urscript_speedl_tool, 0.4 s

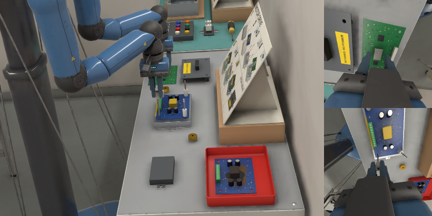R -93 857 1644, 0 100 0, 100 0 -6, 14. L -79 943 2046, 0 100 0, -100 0 6, 42. Base. Camera 987, -4 49 87, 100 9 0

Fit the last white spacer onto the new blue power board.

speedl(in_tool([0.000, -0.001, 0.009, 0.00, 0.00, 0.00]), a=5) # right
rq_move(255) # right
speedl(in_tool([0.000, 0.000, 0.021, 0.00, 0.00, 0.00]), a=5) # left
rq_move(142) # left
set_base([0.000, 0.000, 0.000])
